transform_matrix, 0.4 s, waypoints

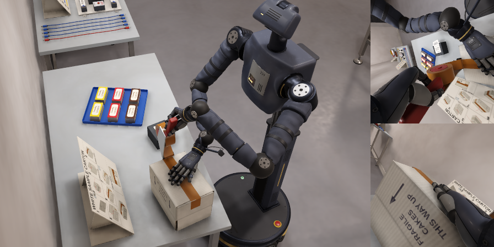R 504 81 135, 40 21 -89, 80 40 45, 30, tips 55 104 74, 26 144 96, 4 154 102, -18 145 97, -40 123 85. L 544 -16 405, 74 -21 -63, 54 75 38, 9, tips 33 -36 123, 15 -61 126, 5 -58 124, -8 -34 104, -24 -16 66. Base. Camera 1052 1057 1648, -34 -62 -71, -89 46 2
right matrix: -0.451 0.797 0.401 0.504 0.892 0.400 0.209 0.081 0.006 0.452 -0.892 0.135; gripper: 0.030; thumb: 0.055 0.104 0.074; index: 0.026 0.144 0.096; middle: 0.004 0.154 0.102; ring: -0.018 0.145 0.097; little: -0.040 0.123 0.085
left matrix: -0.395 0.538 0.744 0.544 0.622 0.753 -0.214 -0.016 -0.676 0.378 -0.632 0.405; gripper: 0.009; thumb: 0.033 -0.036 0.123; index: 0.015 -0.061 0.126; middle: 0.005 -0.058 0.124; ring: -0.008 -0.034 0.104; little: -0.024 -0.016 0.066
base: 0.000 0.000 0.000

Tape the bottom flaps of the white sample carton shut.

right matrix: -0.447 0.817 0.364 0.503 0.895 0.408 0.183 0.079 0.001 0.408 -0.913 0.120; gripper: 0.015; thumb: 0.055 0.104 0.075; index: 0.027 0.139 0.102; middle: 0.005 0.146 0.109; ring: -0.017 0.140 0.103; little: -0.039 0.123 0.085
left matrix: -0.406 0.537 0.739 0.546 0.587 0.773 -0.239 0.020 -0.700 0.337 -0.629 0.399; gripper: 0.001; thumb: 0.012 -0.057 0.114; index: 0.018 -0.041 0.118; middle: 0.005 -0.052 0.121; ring: -0.005 -0.029 0.098; little: -0.024 -0.017 0.065
